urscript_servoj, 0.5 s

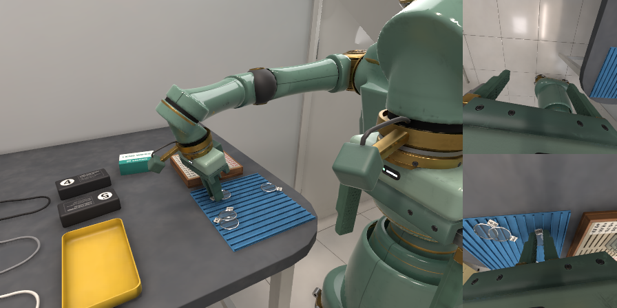R joints 104 3 -82 47 143 -139 -101, 612 -74 20, -29 -10 -95, 33 -95 0, 13. L joints 133 54 -101 103 145 -117 88, 531 281 136, 0 0 -100, 0 -100 0, 110. Torso joints 156. Camera 752 435 358, -30 -86 -42, -94 33 -1
servoj([1.8095, 0.0572, -1.4372, 0.8259, 2.4928, -2.4317, -1.7561]) # right
rq_move(224) # right
servoj([2.3133, 0.9439, -1.7691, 1.8055, 2.5305, -2.0405, 1.5327]) # left
rq_move(0) # left
set_torso([0.156])

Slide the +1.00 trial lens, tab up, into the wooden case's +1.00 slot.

servoj([1.8722, 0.3411, -1.4089, 1.3516, 2.2903, -2.1653, -1.3850]) # right
rq_move(231) # right
servoj([2.3133, 0.9450, -1.7690, 1.8055, 2.5305, -2.0407, 1.5318]) # left
